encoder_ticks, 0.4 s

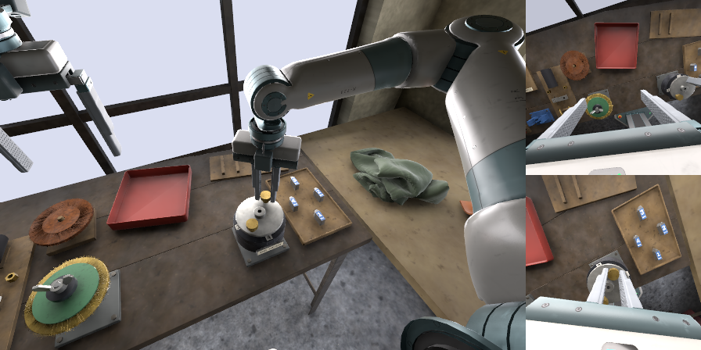R joints 102 37 -100 125 -83 82 -65, 479 -136 945, 0 1 -100, -48 -88 0, 26. L joints 110 42 -83 111 -68 103 -107, 519 200 1123, 0 0 -100, 0 -100 0, 128. Torso joints 660. Base. Camera 133 -22 1387, 67 -21 -72, -29 -96 0
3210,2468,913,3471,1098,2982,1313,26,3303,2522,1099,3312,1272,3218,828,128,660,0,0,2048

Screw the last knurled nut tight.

3235,2465,882,3469,1107,2962,2056,20,3304,2521,1100,3311,1272,3219,828,128,659,0,0,2048
